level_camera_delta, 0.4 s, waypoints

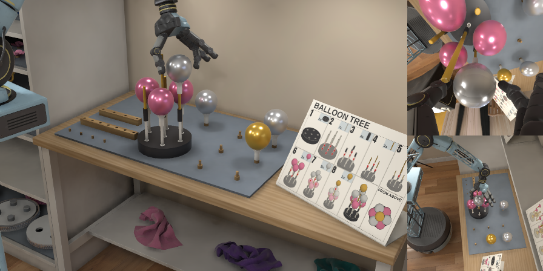R -82 578 1772, 20 90 -38, 89 0 46, 105, tips 0 -65 176, 30 125 157, 0 63 178, -30 124 157. Camera 910, 0 43 90, 100 0 0

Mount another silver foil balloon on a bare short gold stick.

R510428501499494500501t500500500i500500500m500500500r500500500
